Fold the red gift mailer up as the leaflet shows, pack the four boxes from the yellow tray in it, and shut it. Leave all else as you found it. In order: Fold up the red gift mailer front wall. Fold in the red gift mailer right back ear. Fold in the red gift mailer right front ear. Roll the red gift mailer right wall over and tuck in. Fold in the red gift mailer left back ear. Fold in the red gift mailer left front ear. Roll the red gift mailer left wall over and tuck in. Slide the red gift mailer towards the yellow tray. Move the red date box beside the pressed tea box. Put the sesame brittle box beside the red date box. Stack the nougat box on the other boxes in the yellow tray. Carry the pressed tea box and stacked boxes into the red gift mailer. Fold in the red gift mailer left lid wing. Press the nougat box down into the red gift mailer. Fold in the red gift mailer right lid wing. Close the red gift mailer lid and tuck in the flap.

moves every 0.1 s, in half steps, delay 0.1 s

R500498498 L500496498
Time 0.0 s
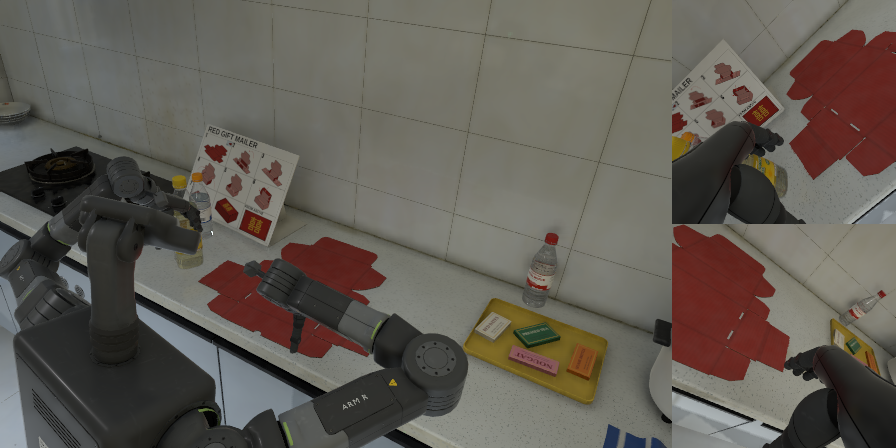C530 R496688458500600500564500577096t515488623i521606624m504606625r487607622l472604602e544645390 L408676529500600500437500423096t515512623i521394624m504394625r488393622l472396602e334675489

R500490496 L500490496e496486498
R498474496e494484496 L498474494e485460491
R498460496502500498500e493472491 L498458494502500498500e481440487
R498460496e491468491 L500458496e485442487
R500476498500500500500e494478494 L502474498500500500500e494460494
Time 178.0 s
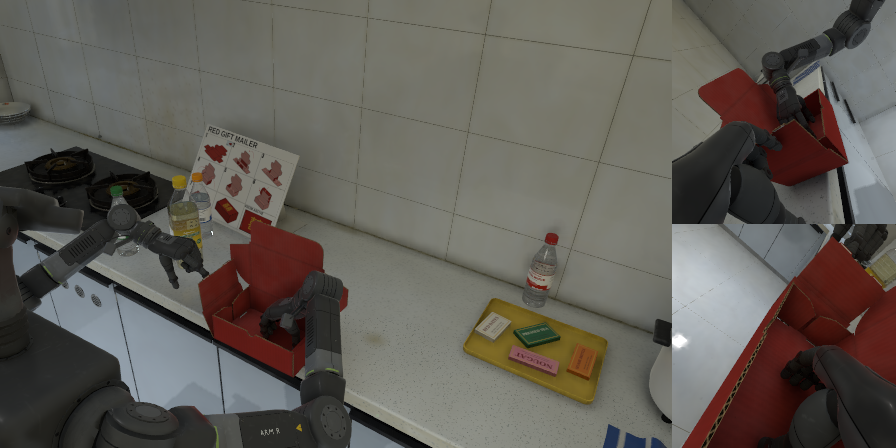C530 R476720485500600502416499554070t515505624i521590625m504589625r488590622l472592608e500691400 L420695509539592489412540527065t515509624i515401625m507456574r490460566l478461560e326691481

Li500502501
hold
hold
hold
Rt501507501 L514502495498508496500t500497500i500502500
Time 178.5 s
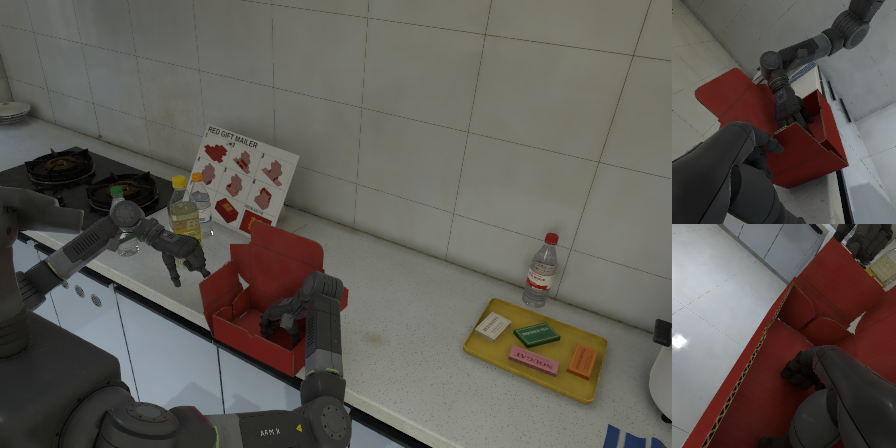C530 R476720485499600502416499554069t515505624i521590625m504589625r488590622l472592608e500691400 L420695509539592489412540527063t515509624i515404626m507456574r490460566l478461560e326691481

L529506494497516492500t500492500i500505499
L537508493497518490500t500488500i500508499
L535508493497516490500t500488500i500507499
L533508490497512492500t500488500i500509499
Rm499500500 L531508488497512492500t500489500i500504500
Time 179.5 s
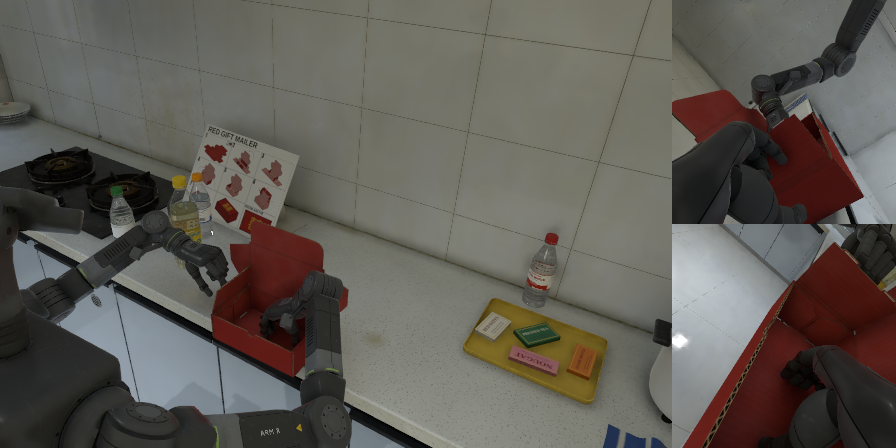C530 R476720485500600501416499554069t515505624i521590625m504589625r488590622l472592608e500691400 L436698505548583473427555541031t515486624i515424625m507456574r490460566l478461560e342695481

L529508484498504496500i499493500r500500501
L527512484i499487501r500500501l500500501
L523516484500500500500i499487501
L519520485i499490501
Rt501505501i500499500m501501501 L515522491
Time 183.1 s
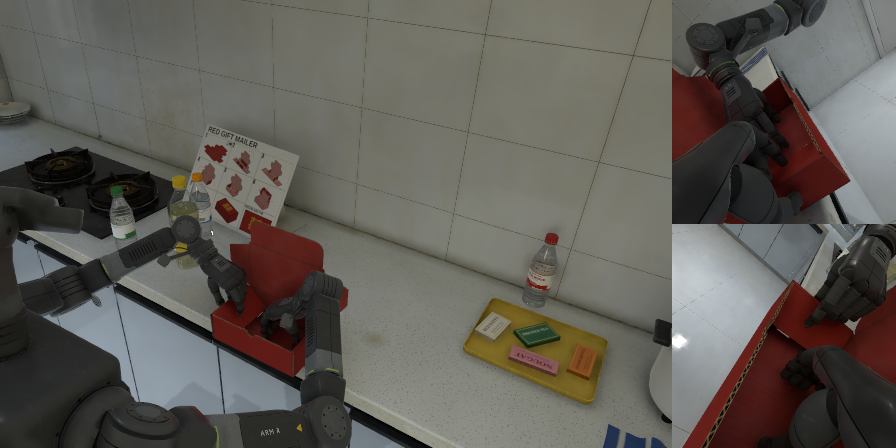C530 R476719485500600502416499554069t515505624i521589625m504589625r488590622l472592608e500691400 L443710500513599492415515550017t516474624i515426625m507456571r490459563l479461557e353687485

L496500502504500506500i500507499
L496498502504500506500t501497500i501509499
Rt500501500 L496498502t500497500
L496498502502500504500t500496499i501508499
hold
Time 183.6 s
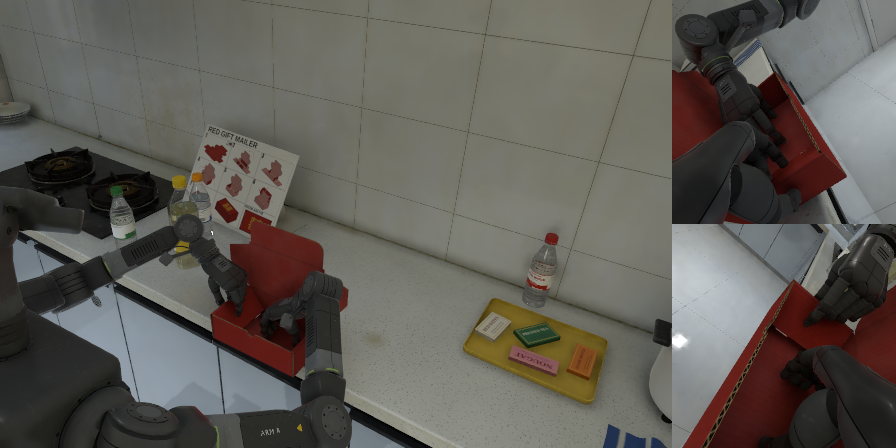C530 R476720485500600501416499554069t515505624i521589625m504589625r488590622l472592608e500691400 L443710501508599495414510550013t516470624i515428626m507456571r490459563l479461557e354686486

L496498502
Lt500499500
hold
hold
Rt500500501 Li505509501
Li505508501
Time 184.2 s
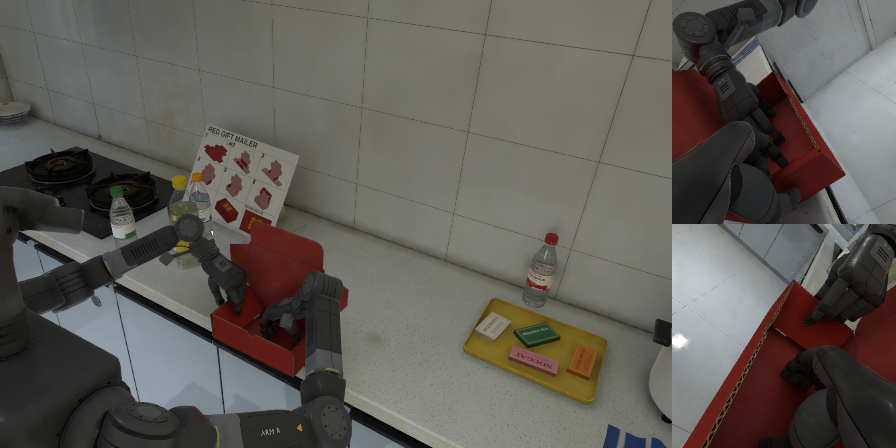C530 R476720485500600501416499554069t515505624i521589625m504589625r488590622l472592608e500691400 L442710501508600495414509550012t516469623i515428626m507456571r490459563l479461557e354686486

hold
hold
hold
hold
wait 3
Rt501500500 L496500502
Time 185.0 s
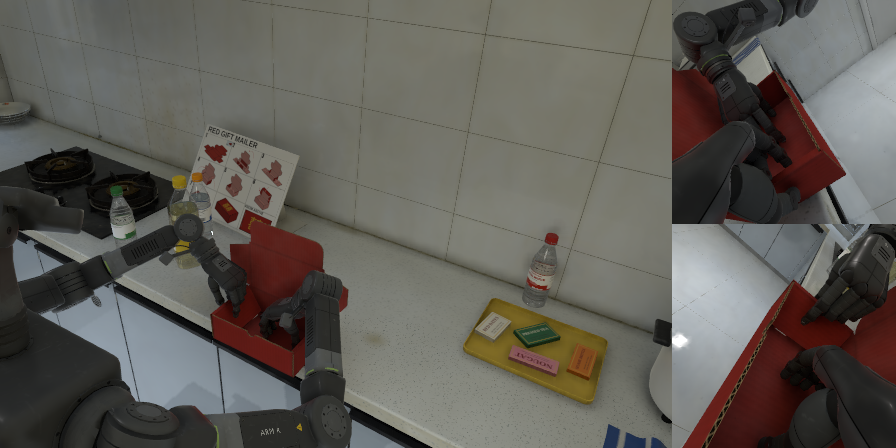C530 R476719485500600501416499554070t515504625i521589625m504590625r488590622l472592608e500691400 L442710501508600495414510550011t516469623i520430627m507456571r490459563l479461557e354686486

Rm500501501 L494500504
Rt501500499 L492500503
L492498503
L492498503
L492498505
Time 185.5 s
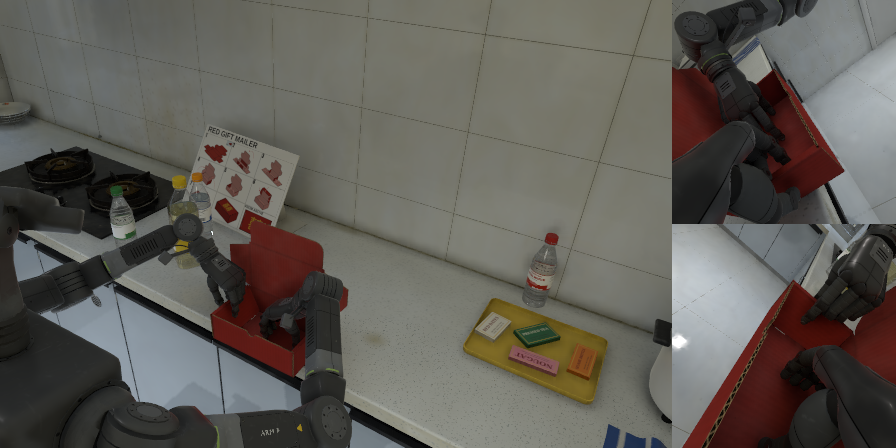C530 R476720485499600502416498554070t515504624i521589625m504590625r488590622l472592608e500691400 L441710502508600495414509550011t516469623i520429628m507456571r490459563l479461557e353686486

L490498505
L490498505
L492498505
Rt500501501 L492498505
hold
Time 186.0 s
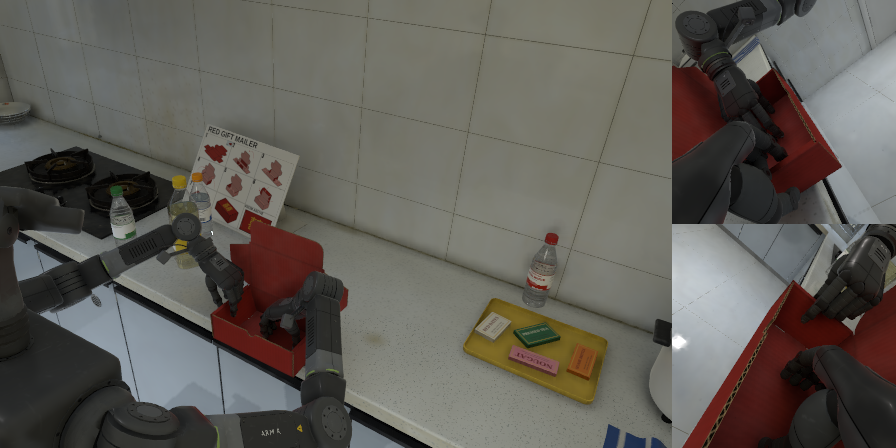C530 R476720485499600502416498554070t515504624i521589625m504590626r488590622l472592608e500691400 L440710503508600495414509550012t516469623i520427628m507456571r490459563l479461557e352686486

L494496504
hold
hold
L494496504504500504500
L494496504507500511500
Rt500500501 L492496503507500513500
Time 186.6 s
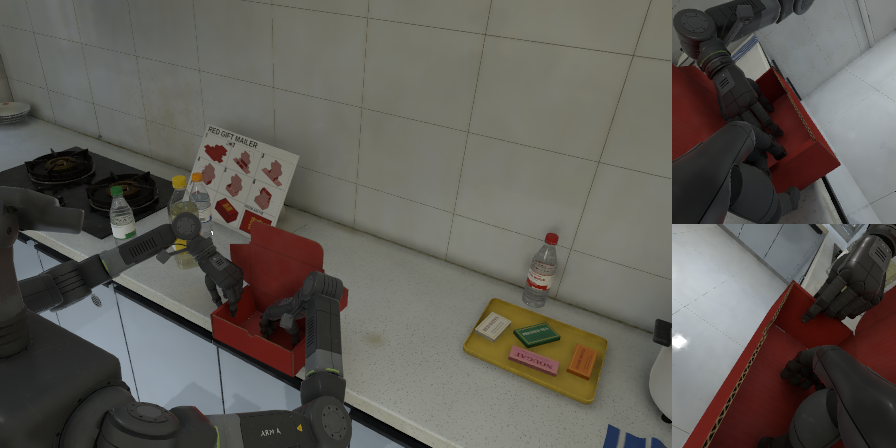C530 R476719485499600502416499554070t515505624i521589625m504590626r488590622l472592608e500691400 L440710503506600496414507550013t516469623i520425628m507456571r490459563l479461557e352685486

Rm499500500 L492496505507500513500
L492496505507500513500
L492498505509500513500
L492498505509500513500
Rt501499499 L490498505507500515500
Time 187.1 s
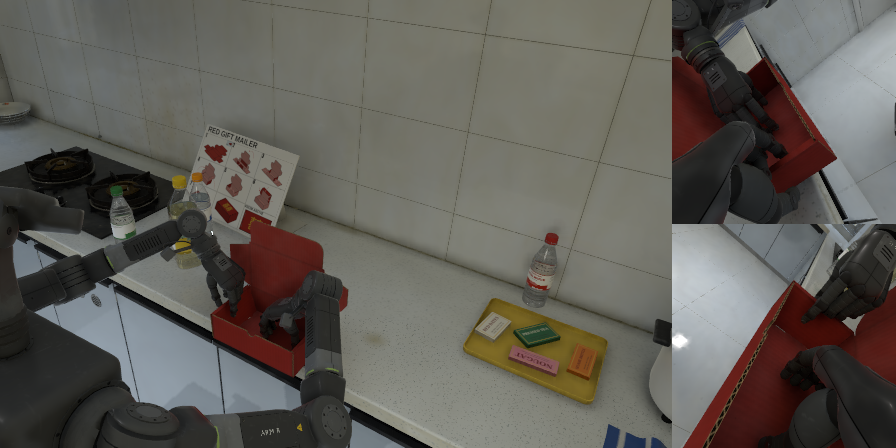C530 R476719485500600501416499554069t515505625i521589625m503590626r488590622l472592608e500691400 L439709503494600504414493550015t516469623i520421628m507456571r490459563l479461557e355681487

Rm501500499 L489500507507500515500
L489500507507500513500
L489502507505500508500
Rt501497500m500499500
Rt500495500
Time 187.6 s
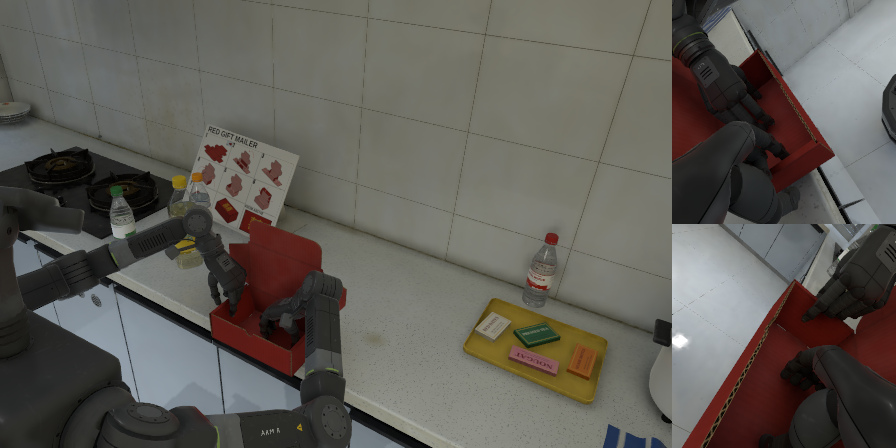C530 R476720485500600501416499554067t515507624i521589625m504589625r488590622l472592608e500691401 L438709504487599508415484550016t516469623i520420628m507456571r490459563l479461557e357679488

Rm500500501
Rt500494500
hold
Rt500493500
R500518496 L492500505
R500520496t500492500 L492498505500500500500
L492496505
L492496505498500498500
Rt499492500m499503500 L492492505
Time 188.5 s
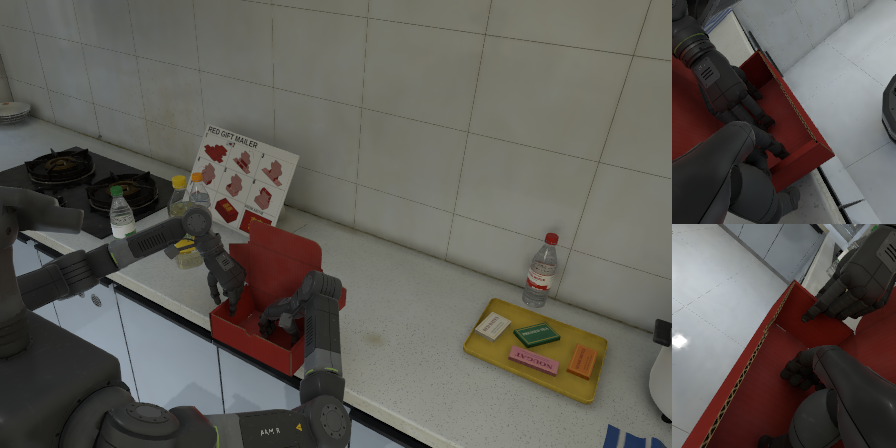C530 R475720485500600501416499554067t516506624i521589625m504588625r488590622l472592608e500691401 L438708504488599507415486550016t516469623i520420628m507456571r490459563l479461557e357679488

L492492505498500498500
Rt499492500 L492490505
Rm500502500 L492490505500500496500
Rt499492499
L494494504
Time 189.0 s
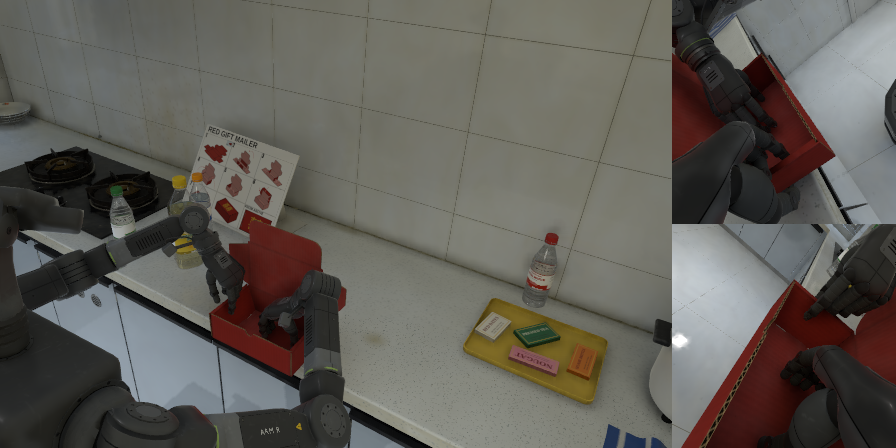C530 R475719486500600501416499554069t516505625i521589625m504590625r488590622l472592608e500691401 L438707504490599506414488550016t516469623i520419628m507456571r490459563l479461557e356679488

hold
Rt499492499m500501501
hold
Rt498492500m500500501
Lt500496501
Lt504475494
Rt498491499m501500500 Lt506467486
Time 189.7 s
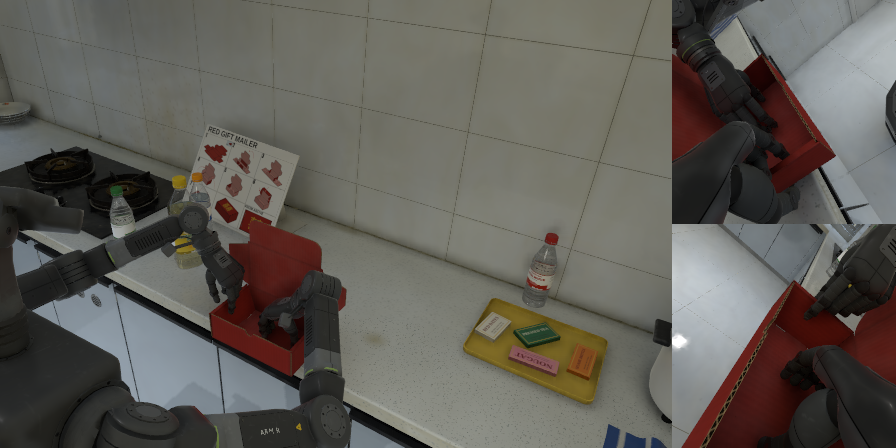C530 R475719486500600501416499554069t515505625i521589625m504590626r488590622l472592608e500691401 L438707504490599506414488551013t516466624i520420628m507456571r490459563l479461557e356679488

Lt506468483
Lt504478485
Lt506470473
Lt506470470
Rt498492498 Li500522498
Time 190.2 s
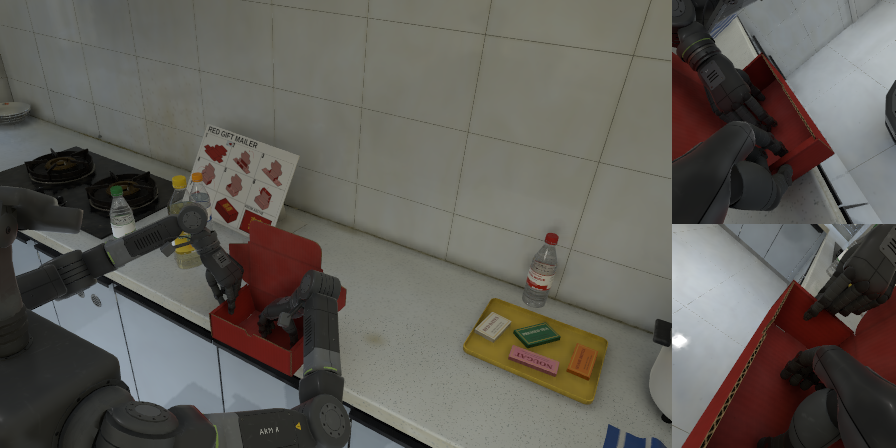C530 R475719486500600501416499554070t515503625i521589625m504589625r488590622l472592608e500691401 L436707505490599506414488550000t520442615i521414628m507456571r490459563l479461557e355679488

Lt505475474i499525498
Rm500502501 L504496496500502502500t505476476i499527498
Rt498495499
R507520492m500502501
Rt498498500
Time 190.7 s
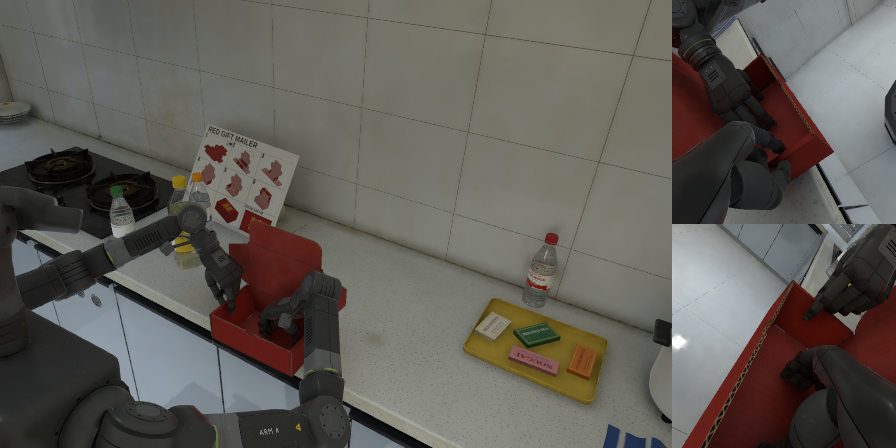C530 R475720486499600502416498554074t515500623i521589625m504589625r488590622l472592608e500691400 L437707505491599505415489551000t522440614i521413628m507456571r490459563l479461557e356679488

Rt498499500 Li499508500
Li500507500
Rt499500500 Li500508500
Rt499502501i500501500m499503501 Lt502481480i499514500
Rt499503501 Lt502482481i499514500
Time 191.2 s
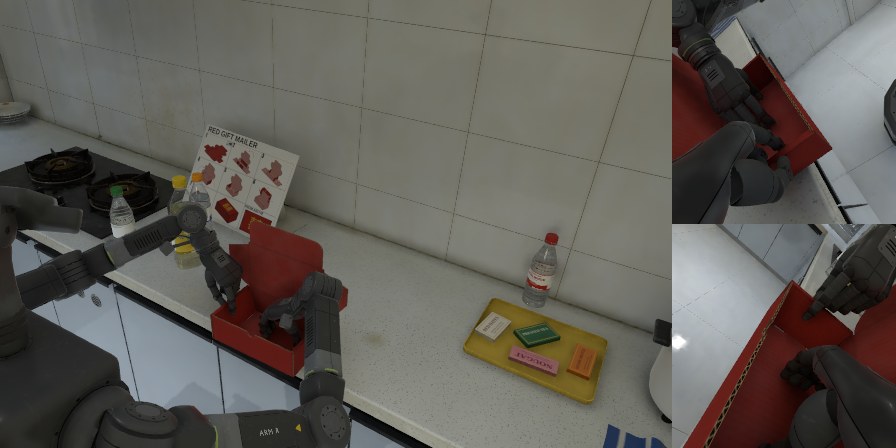C530 R475720485499600502416498554074t514500624i521589625m504588625r488590622l472592608e500691400 L436707505490599505415489551000t523436610i522408627m507456571r490459563l479461557e355679488

Rt500504500 Li499513500
Rt500505500 Lt502482482
Rm499504501
Rt500506501
Rt500506501
Rt501507501m499503502
Rt501508501i500499501
hold
Rt501509501i500499500 Lt501493494i494505500m500500503r500501503l500500503
Lt494518509i495523499m500500501r500500501l500500501
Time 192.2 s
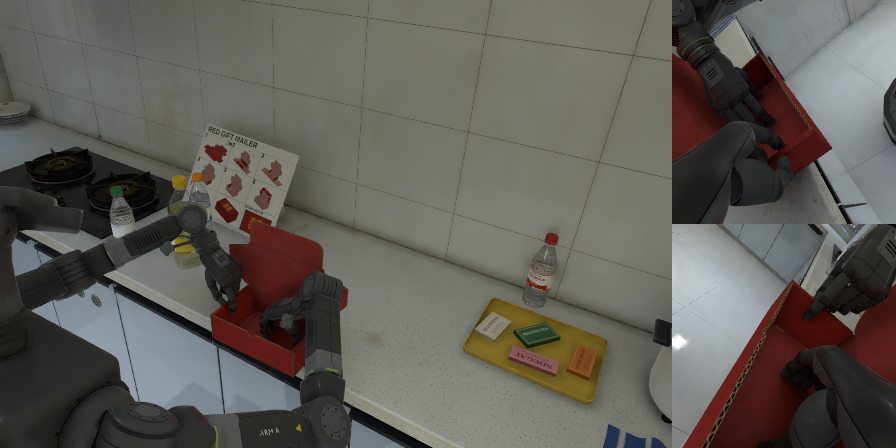C530 R476720485499600502416498554073t514501624i521590626m504590626r488590622l472592608e500691400 L436708505490599506415489551000t523436610i522408626m507456571r490459563l479461557e356679488

Rt501510500 Lt496505503i498540495m500500498r500499498l500499498
Lt498494495i501541492r500500497l500500497
Rt501508500m499500500 Lt502479487i503535490m500500497r500500497
Rm499498500 L496502504500498500500t502475484i503534488m500500497r500500497l500500498
L496502502t502475484m500500497l500500498
